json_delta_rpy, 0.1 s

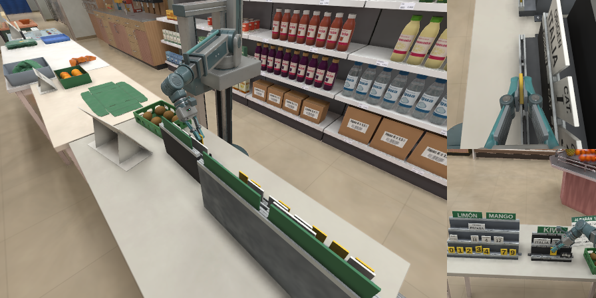R 408 -463 99, 66 0 -75, -1 -100 0, 4. Camera 993 -832 594, -59 50 -64, 67 75 -3

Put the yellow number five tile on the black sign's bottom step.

{"arm": {"position": {"x": -0.5, "y": -0.2, "z": -0.2}, "grip": 0.00}}
